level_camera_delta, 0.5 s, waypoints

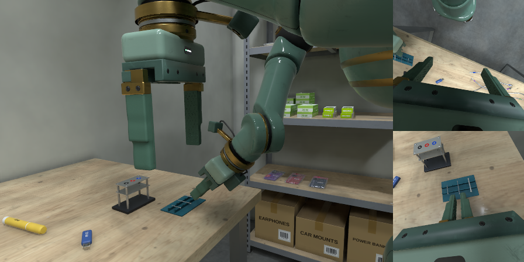R -3 230 574, -59 70 40, 55 -1 83, 11. L -30 63 307, 0 100 0, -39 0 -92, 110. Camera 273, -1 15 99, 100 3 0

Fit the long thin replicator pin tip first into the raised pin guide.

R482522515500501500500 L500500500
